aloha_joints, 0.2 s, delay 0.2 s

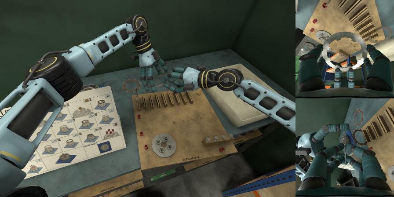R joints 66 42 -73 97 -80 33 -31, 561 7 261, 33 83 -44, -16 -41 -90, 2, tips 19 -8 131, 19 10 131, -19 10 131, -19 -8 131. L joints 84 15 -75 48 -77 91 12, 579 52 240, -17 -41 -90, 93 -37 -1, 99, tips 19 58 132, 19 -58 132, -19 -59 132, -19 58 132. Torso joints 748. Base. Head 10 50. Camera 131 13 644, 64 11 -76, 17 -98 0
[1.464, 0.257, -1.309, 0.837, -1.352, 1.589, 0.201, 0.89, 0.019, 0.058, 0.132, 0.019, -0.058, 0.132, -0.019, -0.059, 0.132, -0.019, 0.058, 0.132, 1.153, 0.736, -1.273, 1.699, -1.393, 0.569, -0.544, 0.02, 0.019, -0.008, 0.131, 0.019, 0.010, 0.131, -0.019, 0.010, 0.131, -0.019, -0.008, 0.131, 0.748, 0.000, 0.000, 0.000, 0.175, 0.866]

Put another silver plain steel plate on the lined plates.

[1.462, 0.335, -1.320, 0.896, -1.371, 1.602, 0.158, 0.76, 0.019, 0.048, 0.134, 0.019, -0.042, 0.135, -0.019, -0.042, 0.135, -0.019, 0.042, 0.134, 1.201, 0.856, -1.273, 1.823, -1.441, 0.642, -0.508, 0.14, 0.019, -0.015, 0.131, 0.019, 0.016, 0.131, -0.019, 0.016, 0.131, -0.019, -0.016, 0.131, 0.748, 0.000, 0.000, 0.000, 0.175, 0.866]
